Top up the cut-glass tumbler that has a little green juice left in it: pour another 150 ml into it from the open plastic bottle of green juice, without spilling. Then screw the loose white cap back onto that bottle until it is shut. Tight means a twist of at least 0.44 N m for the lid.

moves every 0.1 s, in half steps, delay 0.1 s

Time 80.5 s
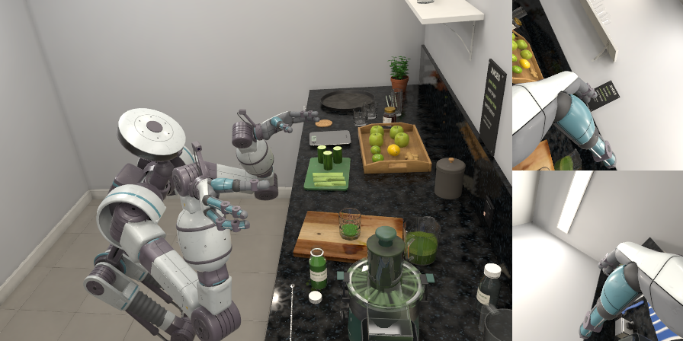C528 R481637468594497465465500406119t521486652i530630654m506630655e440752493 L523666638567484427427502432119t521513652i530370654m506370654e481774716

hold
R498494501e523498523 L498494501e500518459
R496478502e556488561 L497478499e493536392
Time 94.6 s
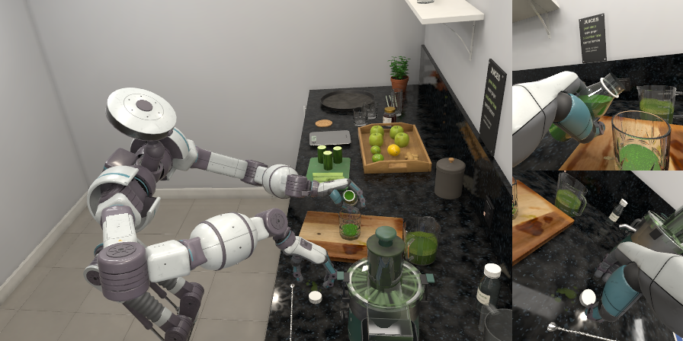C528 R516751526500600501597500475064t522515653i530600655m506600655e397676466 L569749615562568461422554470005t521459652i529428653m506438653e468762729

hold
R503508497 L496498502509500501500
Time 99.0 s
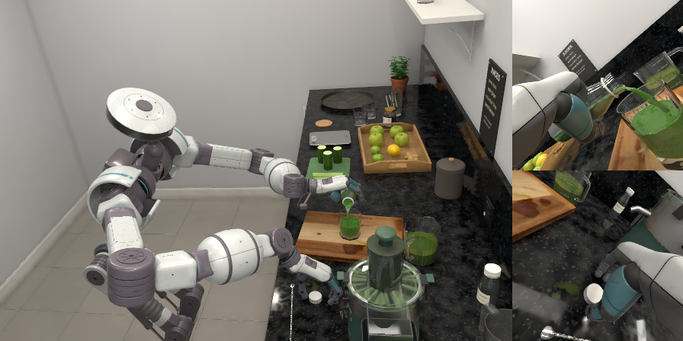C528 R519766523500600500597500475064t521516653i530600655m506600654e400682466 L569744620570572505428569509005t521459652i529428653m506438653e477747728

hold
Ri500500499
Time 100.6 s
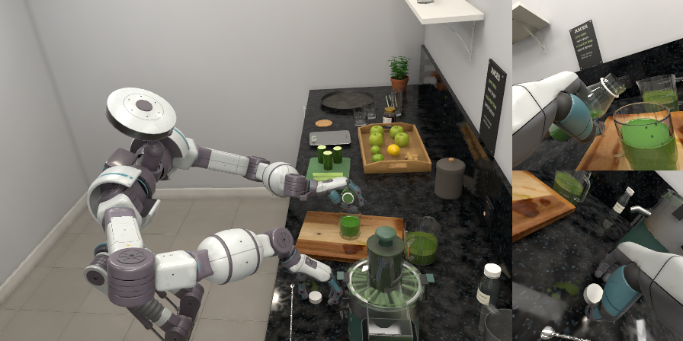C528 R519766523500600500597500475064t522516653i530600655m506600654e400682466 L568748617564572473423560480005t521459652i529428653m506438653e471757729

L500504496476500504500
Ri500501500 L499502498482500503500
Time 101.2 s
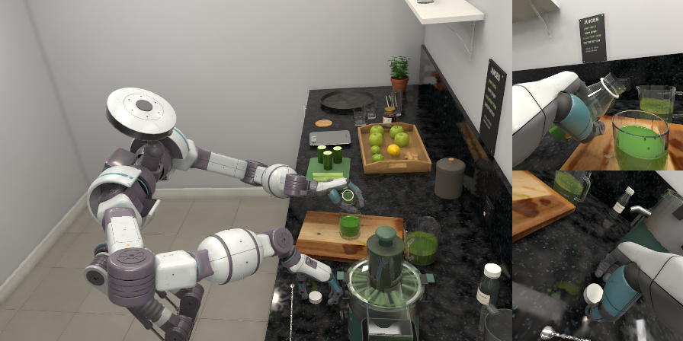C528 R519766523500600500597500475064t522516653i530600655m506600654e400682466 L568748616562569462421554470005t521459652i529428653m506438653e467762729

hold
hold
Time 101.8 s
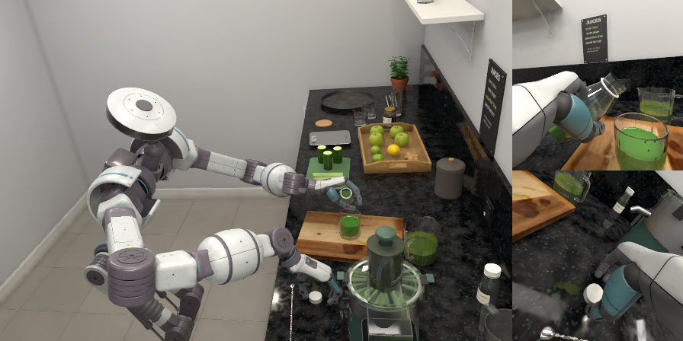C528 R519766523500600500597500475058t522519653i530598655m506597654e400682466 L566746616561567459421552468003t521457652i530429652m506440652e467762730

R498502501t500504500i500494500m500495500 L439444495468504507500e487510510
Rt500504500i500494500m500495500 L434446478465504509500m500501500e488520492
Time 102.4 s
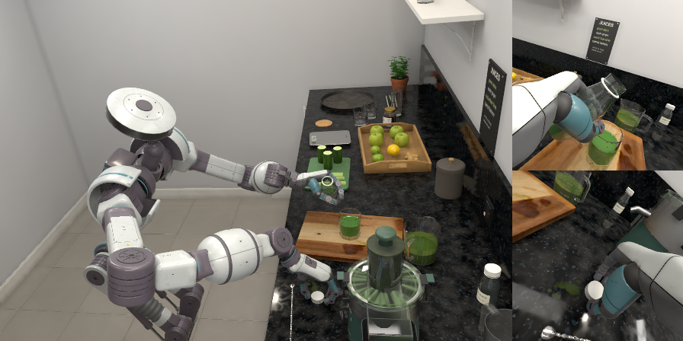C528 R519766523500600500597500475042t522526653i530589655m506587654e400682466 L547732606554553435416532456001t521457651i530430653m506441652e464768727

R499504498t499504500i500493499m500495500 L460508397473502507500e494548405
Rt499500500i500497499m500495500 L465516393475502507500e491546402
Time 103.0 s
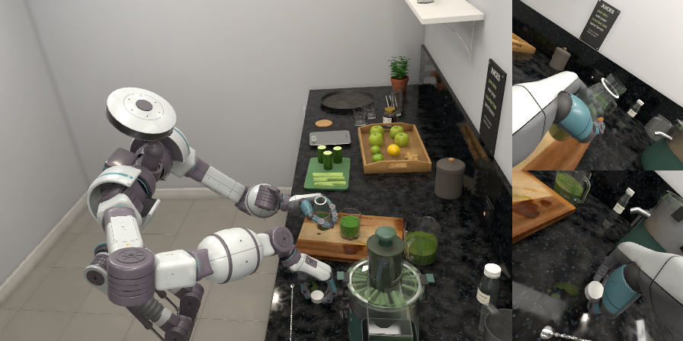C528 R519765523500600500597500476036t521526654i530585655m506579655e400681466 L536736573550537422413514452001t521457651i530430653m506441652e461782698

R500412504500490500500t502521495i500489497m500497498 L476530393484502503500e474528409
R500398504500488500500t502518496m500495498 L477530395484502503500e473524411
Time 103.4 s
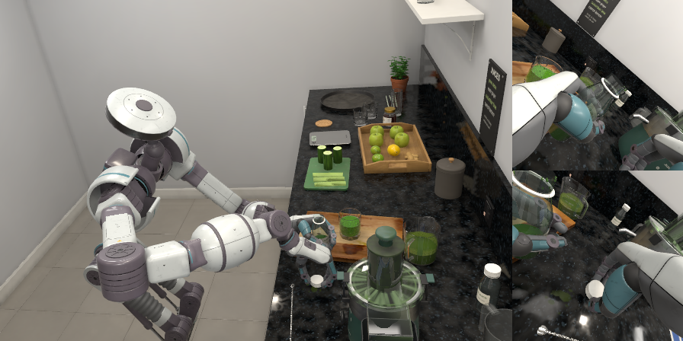C528 R519747524500600500598500482032t521530653i530585654m506580654e396676466 L531742551548528417412506452001t521457651i530430653m506441652e456788679

R507396517500480500500t502518496m500495498 L476538408488502503500e468516429
R507408527501476502500i499486497 L479540426490500502500e470516445
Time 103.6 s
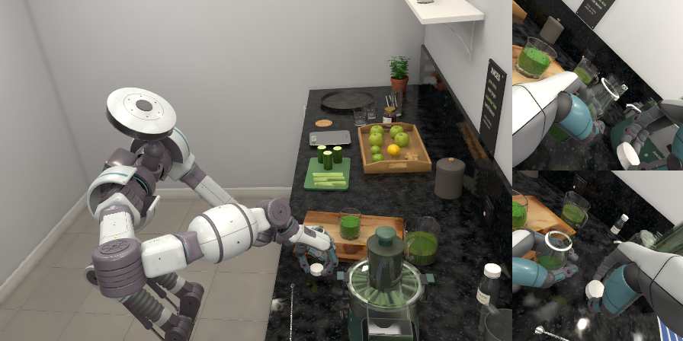C528 R519736524501600500599499488032t521530653i531585655m506580654e395673466 L529745540547525415412503452001t521457651i530430653m506441652e453790670

R511430541501472502500t503519496 L486542452494500501500e473514468
R515458550500466500500m501494498 L491544473e477514488
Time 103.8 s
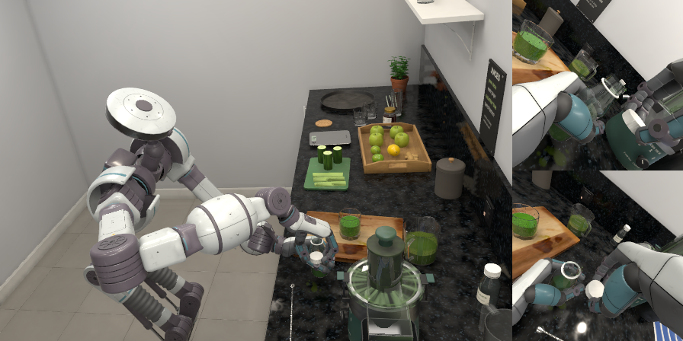C528 R520726528500600500600500498032t521530653i530584655m506580654e395670466 L527749533547522414412500452001t521457651i530430653m506441652e450791664

R516488552500464500500t503521495i499485496 L496538491e485512500
R514506544500466500500t503523494i499483495m500493498 L499530498e490508507
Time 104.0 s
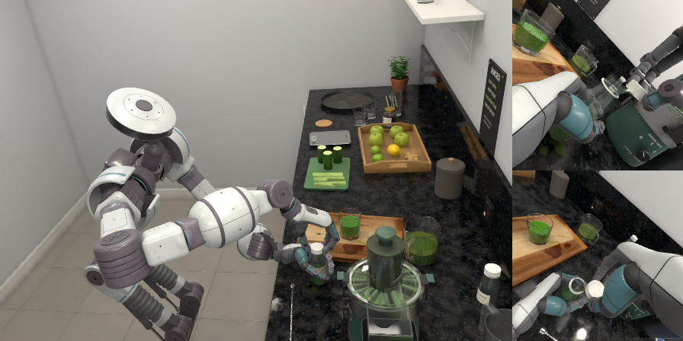C528 R522723533500600500599500510032t521530653i530584655m506580654e397668468 L526754531547522414412500452001t521457651i530430653m506441652e447793662

R508514529502474499500 L500518500e494504507
R505512517502484499500 L500508500e497502503
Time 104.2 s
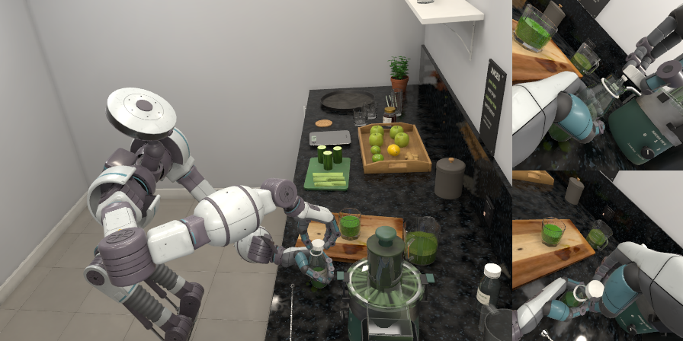C528 R523724537500600499598500522031t521530653i530584655m506579654e400668469 L526756531547522414412500452001t521457651i530430653m506441652e446794662

R501508506502492499500 Le499502503
hold
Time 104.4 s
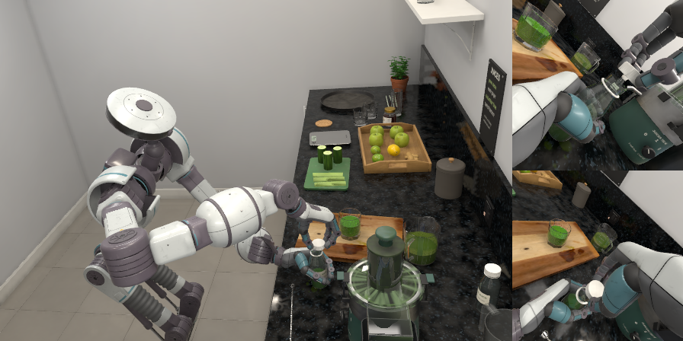C528 R523725539500600500597500526031t521530653i530584655m505579654e401669469 L526757531547522414412501452001t521457651i530430653m506441652e446794663

R500500500
hold
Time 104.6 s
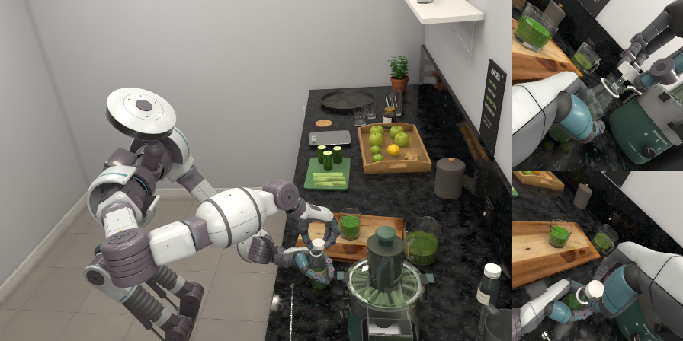C528 R523725539500600500596499527031t521530653i530584655m505579654e401669469 L526757531546522414412500452001t521457651i530430653m506441652e446794663

hold
R496502502499500498500
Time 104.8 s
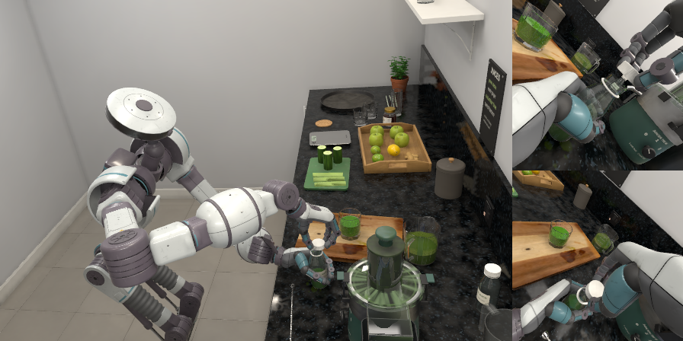C528 R523725539500600500596499527031t521530653i530584655m505579654e401669469 L526757531546522414412500452001t521457651i530430653m506441652e446794663

R492504506498500494500
R488504507499500492500
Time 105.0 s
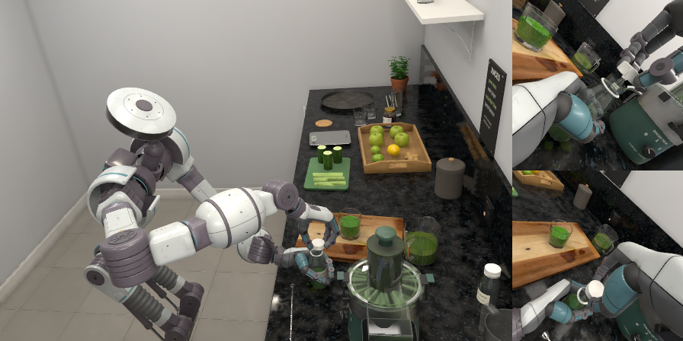C528 R523726539501600500596499527031t521530653i530584655m505579654e401669469 L526757531546522414412500452001t521457651i530430653m506441652e446794663

R488504507499500492500
R490504507499500494500 L500502500498500501500
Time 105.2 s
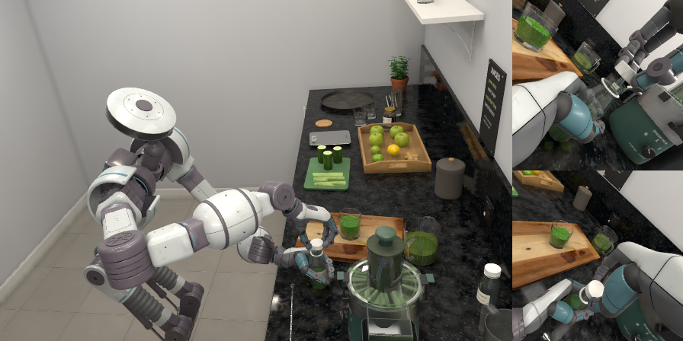C528 R522726540504600499596496527031t521530653i530584655m505579654e400670468 L526757531546522414412500452001t521457651i530430653m506441652e446794663

R490504507499500494500
R492506506498500490500
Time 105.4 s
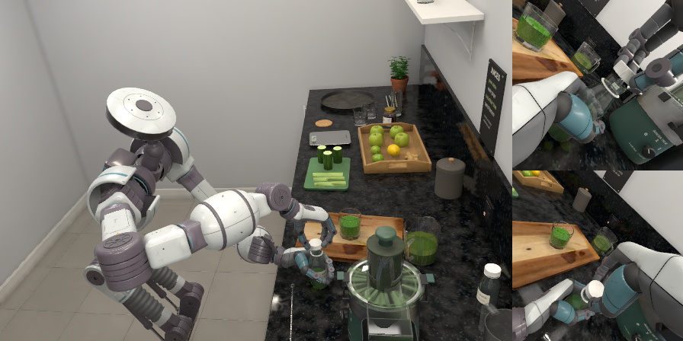C528 R521726541507600499596494527031t521530653i530584655m505579654e398670467 L526757531546522414412500453001t521457651i530430653m506441652e446794663

R493508503497500482500
R494510501497500484500
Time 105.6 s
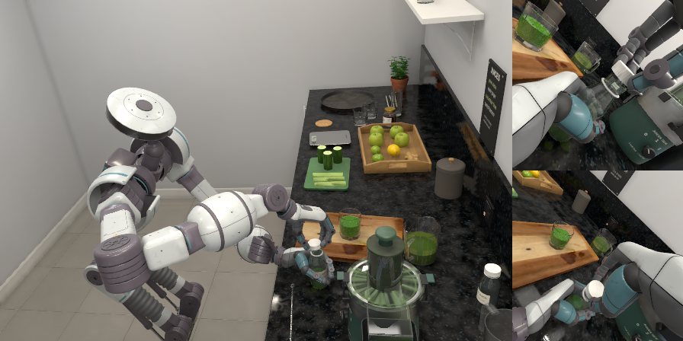C528 R520727541511599498596490527031t521530653i530584655m505579654e397671467 L526757531546522414412500453001t521457651i530430653m506441652e446794663

R496508500501500491500
R503506501
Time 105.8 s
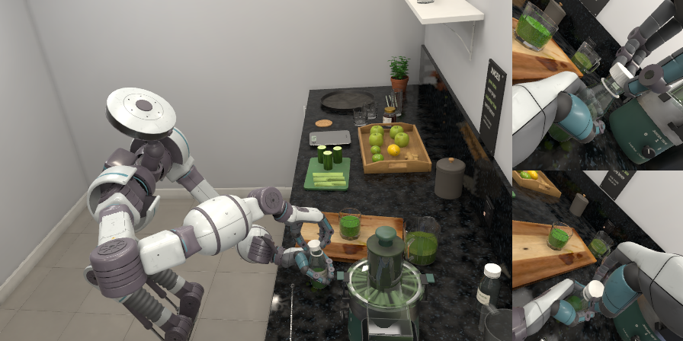C528 R520728541516599497595485527031t521530653i530584655m505579654e394673466 L526757531546522414412500453001t521457651i530430653m506441652e446794663

R506504499
R508502499
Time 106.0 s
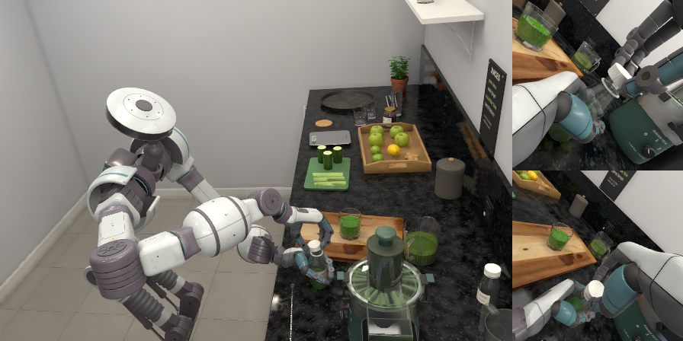C528 R520728541517599498595484527031t521530653i530584655m505579654e394674465 L526757531546522414412500453001t521457651i530430653m506441652e446794663

R507500497499500503500
R508502499501500508500e514486507
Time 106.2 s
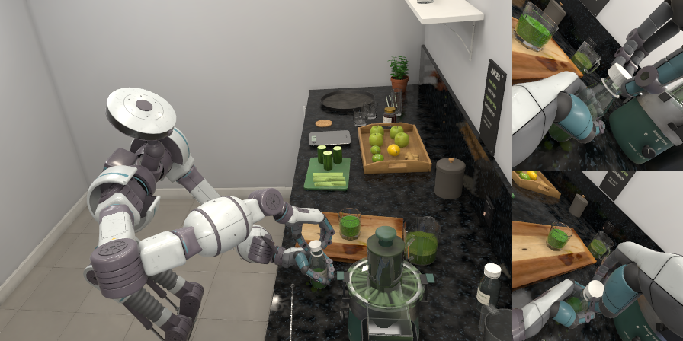C528 R521728541517599498595485527031t521530653i530584655m505579654e394674465 L526757531546522414412499453001t521457651i530430653m506441652e446794663

R508504499502500514500e523480512
R508506499503500518500
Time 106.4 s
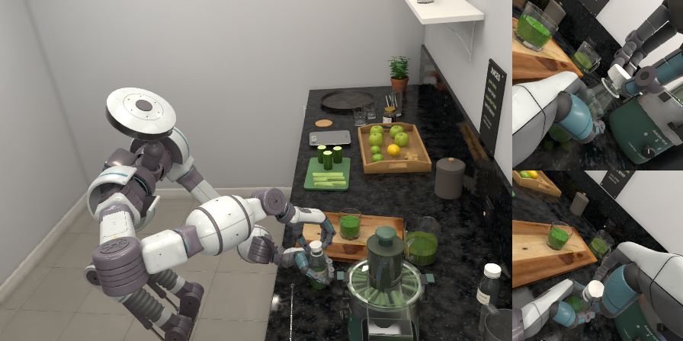C528 R521729541513599498596488527031t521530653i530584655m505579654e396673466 L526757531546522414412500453001t521457651i530430653m506441652e446794663

R506510499503500518500
R504510498503500516500
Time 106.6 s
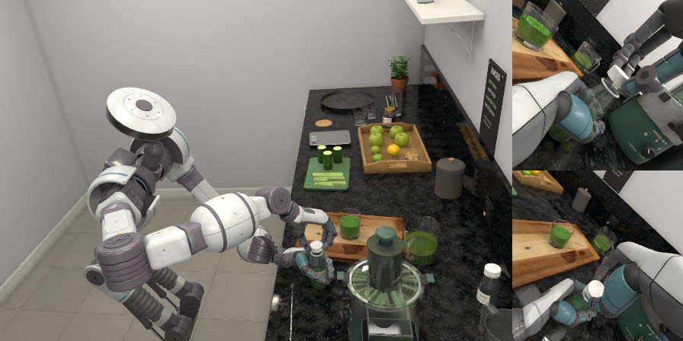C528 R522729541507600499596494527031t521530653i530584655m505579654e398671467 L526757531546522414412499453001t521457651i530430653m506441652e445794663

R500510500500500511500
R498508501t502525494i499483495m501494498
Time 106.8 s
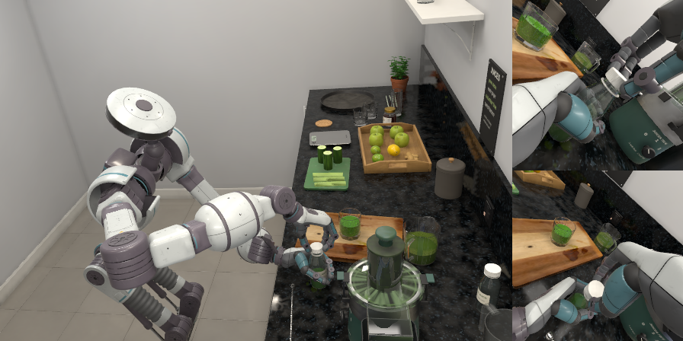C528 R522730541501600500596499527031t521530653i530584655m505579654e401670468 L526757531546522414412499453001t522457651i530430653m506441652e445794663

R500504500501500502500 Lm500499500
hold
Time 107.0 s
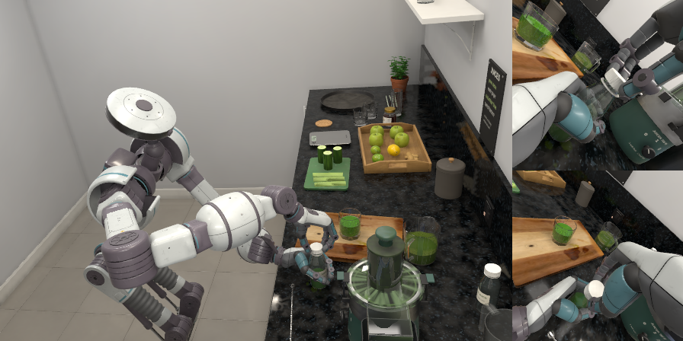C528 R522731541501600500596499527031t521530653i530584655m505579654e401670469 L526757531546522414412499453001t522457651i530430653m506441652e445794663

hold
Lm500502499
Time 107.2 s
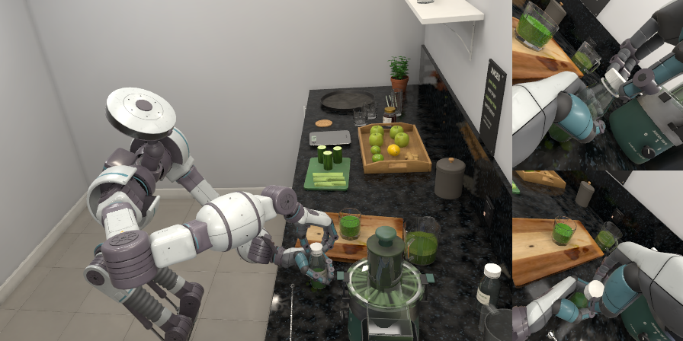C528 R522731541500600500596500527031t521530653i529584654m506579654e401670469 L526757531546522414412499452001t522457651i530430653m506440652e445794663

R500502500500512500500t504534489i500477493m501491497
R500504500500534500500t504536488i500475492m501490496
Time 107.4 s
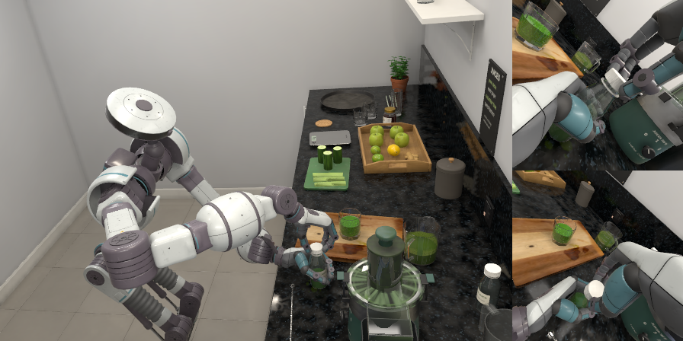C528 R522731541500600501597500526031t521530653i530584654m506579654e401670469 L526757531546522414412499452001t522457651i530430653m506441651e445794663

R497504499498558501500t505537488e517492508
R498502501498576501500e534502514
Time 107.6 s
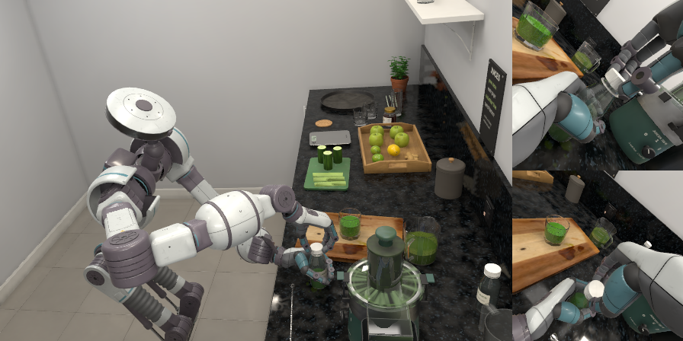C528 R522731541500600501599499512030t519530653i531583655m506579654e402670469 L526757531546522414412499453001t522457651i530430653m506441651e445794663

R498504501498588501500
R500504500498596501500
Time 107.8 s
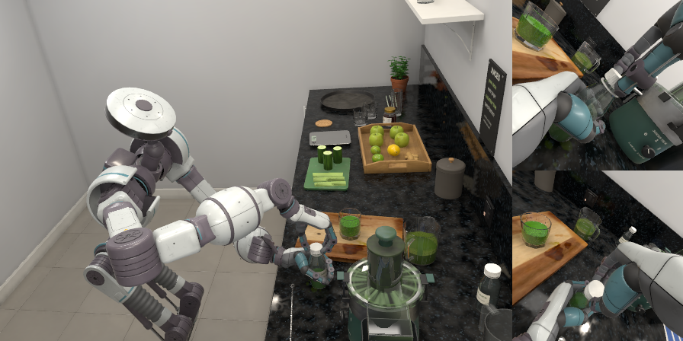C528 R521731541500600501599500483030t519530653i531583655m506579654e404670470 L526757531546522414412499453001t522457651i530430653m506441651e445794663

R498502501498602501500
R499502503498600501500e589464560
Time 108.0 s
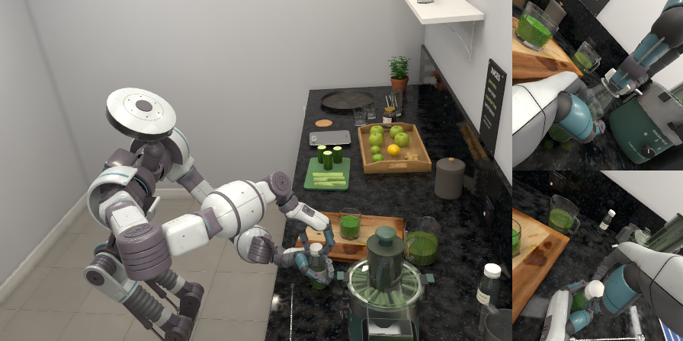C528 R521731541501600501587500451030t519530653i531583655m506579654e410668473 L526757531546522414412499453001t522457651i530430653m506441651e445794662

R499502503496594502500
R498502501497590503500
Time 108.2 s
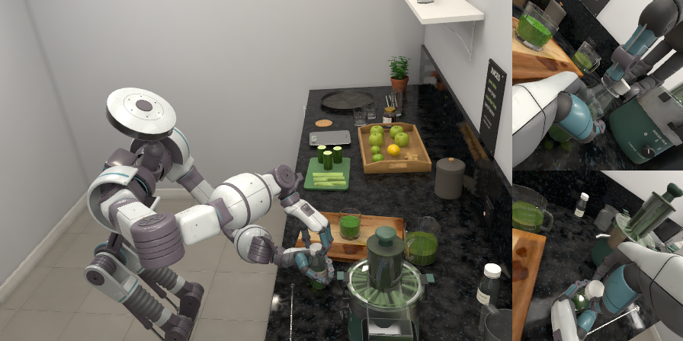C528 R521731541501600501565500424030t519530653i531583655m506579654e418665478 L526757531546522414412499452001t522457651i530430653m506441651e445794662

R498502501499590503500e580484564
R501504502499590503500t507536488e568462569
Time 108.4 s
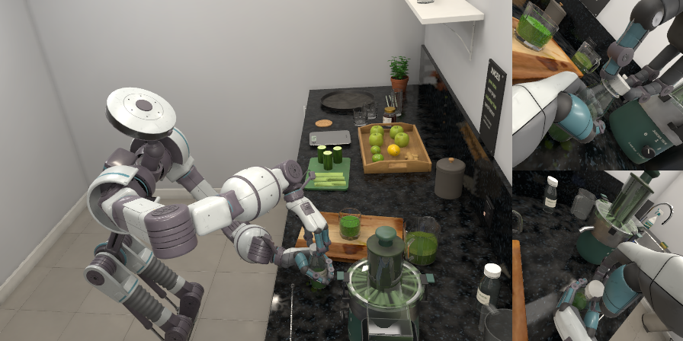C528 R521731541501600501539501408030t519530653i531583655m506579654e426663484 L526757531546522414412499452001t522457651i530430652m506441651e445794662

R501502502497590503500e563448575
R500502504497596503500e560442583 Lt501481494i500510497
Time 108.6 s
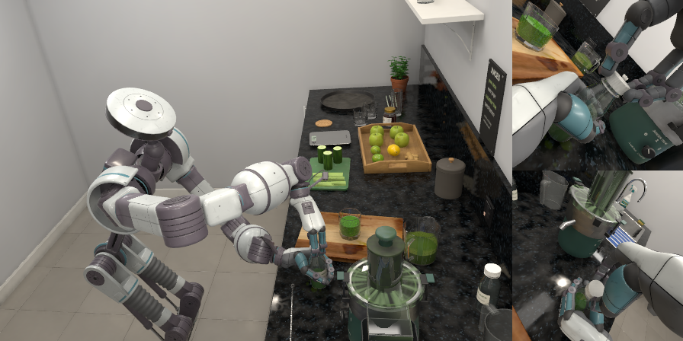C528 R521731541501600501508501400030t520530653i531583655m506579654e433660490 L526757531546522414412500452001t522457651i530430652m506441651e445794662

R501502502499608503500e558466575
R501502502499614503500e552474571
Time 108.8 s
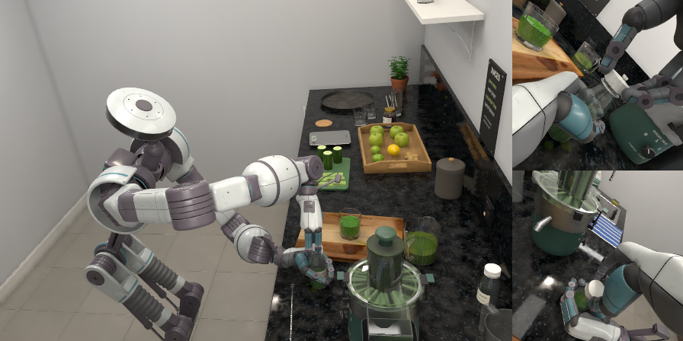C528 R521731541501600501474501403030t520531653i531584655m506579654e438654498 L526757531546522414412499452001t522457651i530430652m506441651e445794662

R503504501499616503500e544490557
R503502501499616503500
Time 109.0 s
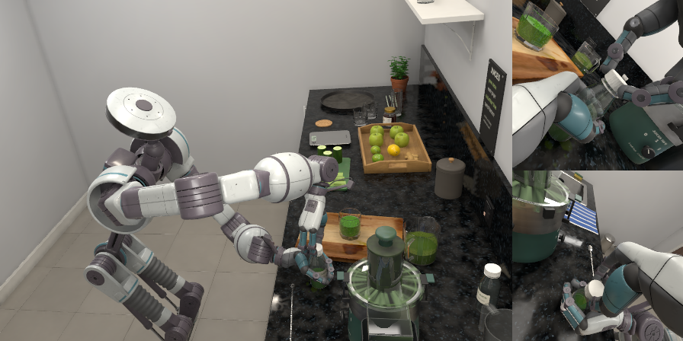C528 R521731541501600500438501422030t520531653i531584655m506579654e443652504 L526757531546522414412499452000t521457651i530431652m506441651e445794662

R503502501501616502500e520524511
R502504499501616502500t507536488i498474491
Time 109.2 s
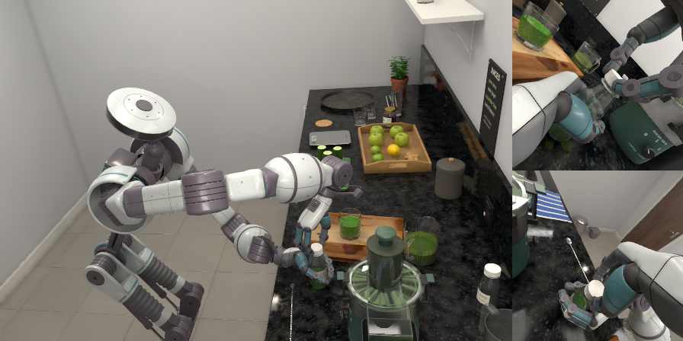C528 R521731542501600500412501453030t520531653i531584655m506579654e447652508 L526757531546522414412499452000t521457651i530431652m506441651e445794662

R502504499501616502500
R503502501501616502500
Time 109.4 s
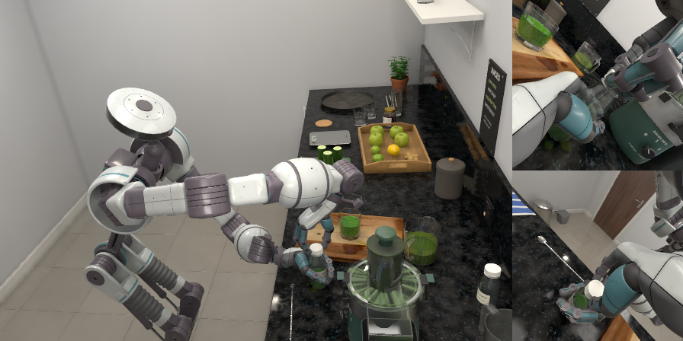C528 R521732542501600500400501492030t521531653i531584655m506579654e448654508 L526757531546522414412499452000t521457651i530431652m506441651e445794662

R502504499503616501500
R502504499503602501500
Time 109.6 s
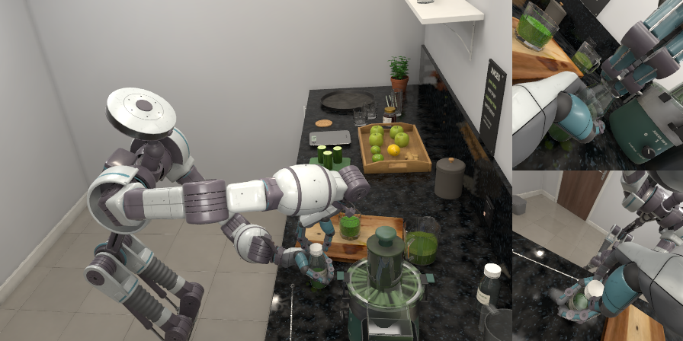C528 R521732542500600499405501533030t522530653i530584655m506578654e447657505 L526757531546522414412499453000t521457651i530431652m506441651e445794662

R501502497502580499500
R502502499502564499500
